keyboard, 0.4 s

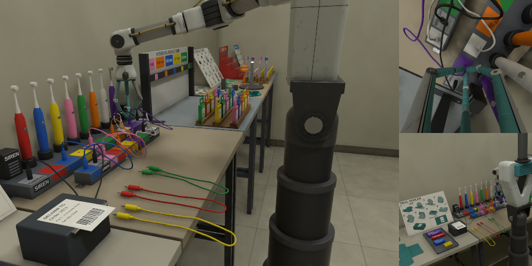R -289 317 1210, 0 100 0, -95 0 30, 2, tips 0 -9 198, 6 5 199, -5 4 199. Base. Camera 391, 0 31 95, 100 1 0

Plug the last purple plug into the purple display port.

> r1 z21 thumb 0 -9 3 index 14 8 3 middle -13 7 3
